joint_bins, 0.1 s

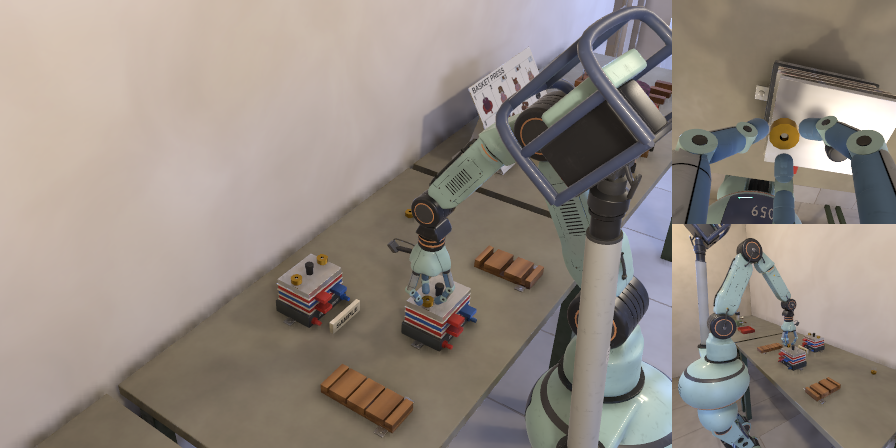R joints 1 15 124 0 35 107, 387 -6 131, 1 0 -100, -31 -95 0, 32, tips 0 -24 147, 21 12 147, -21 12 146. Torso joints 308. Base. Camera -297 1160 1269, 52 -64 -57, -78 -62 -2

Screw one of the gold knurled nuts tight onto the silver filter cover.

128 128 128 127 128 85 58 128 128 128 128 128 128 128 128 128 128 128 128 128
